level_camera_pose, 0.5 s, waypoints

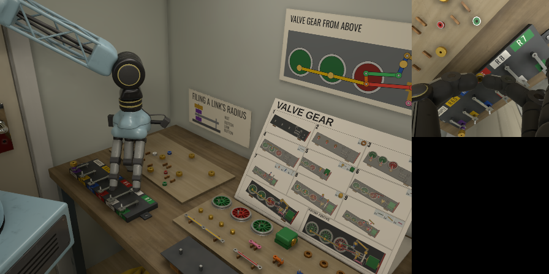R -193 536 913, 0 100 0, -9 0 -100, 5, tips 0 -16 158, 30 106 171, 0 13 160, -30 107 171. Base. Camera 612, 1 44 90, 100 -1 0
R452634478500600500491500400005t500500500i500500500m500500500r500500500 B500500500

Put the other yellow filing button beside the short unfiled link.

R419634483500600500488500401000t500501499m500496498r500500499 B500500499
